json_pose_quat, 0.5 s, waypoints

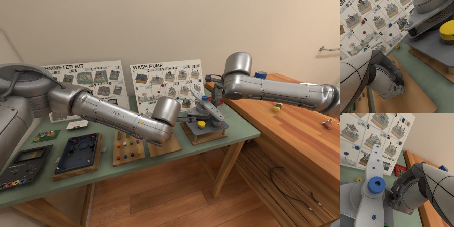R 631 -320 131, 0 0 -100, 94 -33 0, 21, tips 15 31 134, 27 66 134, 7 72 135, -11 46 61. L 567 -81 31, 0 0 -100, -100 7 0, 19, tips 16 -33 135, 25 -67 136, 6 -69 136, -11 -43 72. Base. Camera 142 -16 460, 80 -13 -59, -16 -99 0
{"right": {"position": [0.631, -0.320, 0.131], "rotation": [0.001, 0.817, 0.577, 0.003], "gripper": 0.021, "thumb": [0.015, 0.031, 0.134], "index": [0.027, 0.066, 0.134], "middle": [0.007, 0.072, 0.135], "ring": [-0.011, 0.046, 0.061]}, "left": {"position": [0.567, -0.081, 0.031], "rotation": [0.002, -0.681, 0.732, 0.000], "gripper": 0.019, "thumb": [0.016, -0.033, 0.135], "index": [0.025, -0.067, 0.136], "middle": [0.006, -0.069, 0.136], "ring": [-0.011, -0.043, 0.072]}, "base": [0.000, 0.000, 0.000]}

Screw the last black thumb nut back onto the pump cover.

{"right": {"position": [0.633, -0.335, 0.201], "rotation": [-0.001, 0.764, 0.646, 0.002], "gripper": 0.029, "thumb": [0.015, 0.029, 0.134], "index": [0.025, 0.073, 0.136], "middle": [0.007, 0.074, 0.135], "ring": [-0.011, 0.043, 0.071]}, "left": {"position": [0.567, -0.081, 0.034], "gripper": 0.000, "thumb": [0.017, -0.047, 0.130], "index": [0.025, -0.060, 0.134], "middle": [0.006, -0.063, 0.133], "ring": [-0.011, -0.043, 0.068]}, "base": [0.000, 0.000, -0.001]}
